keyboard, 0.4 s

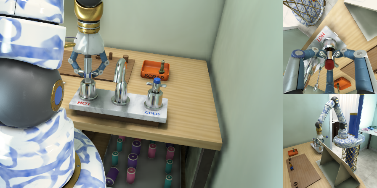R -118 415 747, 0 100 0, -11 0 99, 18, tips 0 -19 132, 15 9 132, -13 8 131. Base. Camera 1372, 5 52 85, 100 -10 0

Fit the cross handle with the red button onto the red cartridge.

> d1 f10 x15 middle 0 0 1
